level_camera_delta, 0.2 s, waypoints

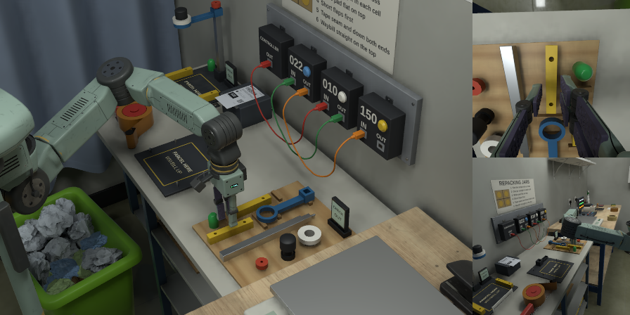R -78 1095 1246, 0 100 0, -47 0 88, 26. Camera 1165, -3 60 80, 100 6 0

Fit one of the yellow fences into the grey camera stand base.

R500513500
